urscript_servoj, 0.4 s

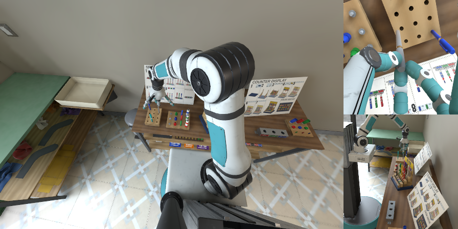R joints -37 27 104 6 48 16, 479 339 195, -2 8 -100, 96 29 1, 7, tips 0 -11 146, 93 -30 143, 7 10 145, -7 10 146, -100 -33 140. Torso joints 693. Base. Camera 10 196 843, 51 5 -86, 10 -99 0
servoj([-0.6430, 0.4652, 1.8065, 0.1019, 0.8343, 0.2833])
rq_move(243)
set_thumb([0.000, -0.011, 0.146])
set_index([0.093, -0.030, 0.143])
set_middle([0.007, 0.010, 0.145])
set_ring([-0.007, 0.010, 0.146])
set_little([-0.100, -0.033, 0.140])
set_torso([0.693])
set_base([0.000, 0.000, 0.0000])

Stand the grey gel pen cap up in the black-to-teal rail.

servoj([-0.5484, 0.2411, 2.0469, 0.1018, 0.8152, 0.3772])
rq_move(255)
set_thumb([0.000, -0.002, 0.140])
set_index([0.089, -0.029, 0.146])
set_middle([0.003, 0.003, 0.141])
set_ring([-0.003, 0.003, 0.141])
set_little([-0.096, -0.031, 0.142])
